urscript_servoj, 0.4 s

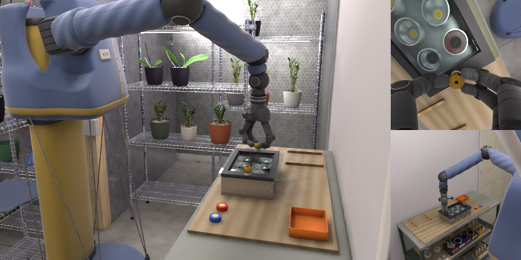R joints 102 24 -118 95 -66 8 20, 802 -98 108, 0 0 -100, -77 64 0, 19, tips 0 -22 158, 15 18 158, -15 20 159. Torso joints 762. Base. Camera 871 -1509 551, -21 94 -26, 98 22 -1
servoj([1.7766, 0.4173, -2.0672, 1.6544, -1.1437, 0.1457, 0.3498])
rq_move(224)
set_thumb([0.000, -0.022, 0.158])
set_index([0.015, 0.018, 0.158])
set_middle([-0.015, 0.020, 0.159])
set_torso([0.762])
set_base([0.000, 0.000, 0.0000])

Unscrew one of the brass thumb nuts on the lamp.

servoj([1.8276, 0.3838, -2.1528, 1.6624, -1.0707, 0.1851, -0.4025])
rq_move(249)
set_thumb([0.000, -0.014, 0.154])
set_index([0.015, 0.015, 0.157])
set_middle([-0.015, 0.015, 0.158])
set_base([0.000, 0.000, 0.0002])
